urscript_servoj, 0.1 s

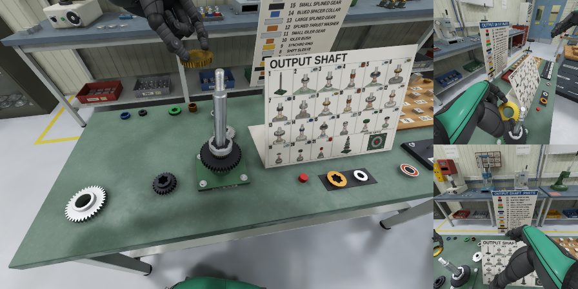R joints 124 69 -61 93 -71 86 -132, 502 -258 461, 0 61 -79, 100 0 0, 96, tips 15 -12 123, 21 106 124, 4 106 125, -13 107 122, -28 104 102. L joints 92 53 -44 109 102 -76 44, 491 83 333, -26 -55 -79, -91 42 0, 24, tips 14 -20 124, 15 -73 125, 6 -45 62, -10 -43 56, -22 -41 51. Torso joints 155. Base. Camera 192 10 431, 66 9 -75, 11 -99 -3
servoj([2.1720, 1.1983, -1.0668, 1.6243, -1.2350, 1.4995, -2.3116]) # right
rq_move(0) # right
set_thumb([0.015, -0.012, 0.123]) # right
set_index([0.021, 0.106, 0.124]) # right
set_middle([0.004, 0.106, 0.125]) # right
set_ring([-0.013, 0.107, 0.122]) # right
set_little([-0.028, 0.104, 0.102]) # right
servoj([1.6041, 0.9245, -0.7756, 1.8939, 1.7854, -1.3254, 0.7661]) # left
rq_move(191) # left
set_thumb([0.014, -0.020, 0.124]) # left
set_index([0.015, -0.073, 0.125]) # left
set_middle([0.006, -0.045, 0.062]) # left
set_ring([-0.010, -0.043, 0.056]) # left
set_little([-0.022, -0.041, 0.051]) # left
set_torso([0.155])
set_base([0.000, 0.000, 0.0000])

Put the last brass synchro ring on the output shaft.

servoj([2.1713, 1.1997, -1.0666, 1.6243, -1.2341, 1.4993, -2.3128]) # right
servoj([1.6152, 0.9013, -0.7867, 1.9116, 1.7663, -1.3213, 0.8081]) # left
rq_move(232) # left
set_thumb([0.016, -0.036, 0.120]) # left
set_index([0.017, -0.057, 0.121]) # left
set_little([-0.021, -0.041, 0.051]) # left
